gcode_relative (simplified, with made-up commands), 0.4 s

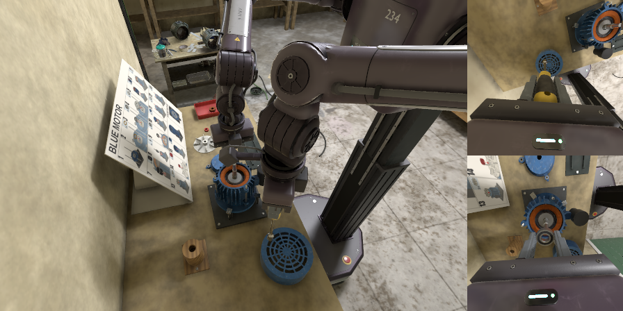R 474 -3 267, 0 -1 -100, -100 0 0, 34. L 448 247 386, -1 -1 -100, -42 -91 1, 32. Base. Camera 577 473 821, -14 -65 -75, -97 25 -3

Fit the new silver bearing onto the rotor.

T1 G91 G1 X-0.9 Y-1.7 Z-13.7 A0.0 B-0.4 C-0.5 S0.0
T2 G91 G1 X0.1 Y0.1 Z-0.1 A0.0 B0.0 C0.0 S0.0
